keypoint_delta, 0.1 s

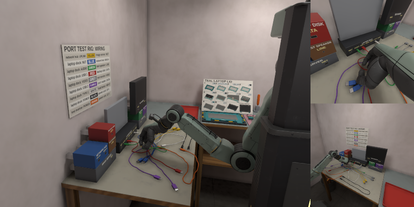R -62 495 934, -42 88 -23, -36 7 93, 8, tips 22 37 129, 23 77 131, 8 53 90, -13 49 79. Base. Camera 545, 0 27 96, 100 -1 0

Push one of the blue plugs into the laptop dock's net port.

R499503483527506494521505481t500499501i500500500m500500500r500500499 B500500500
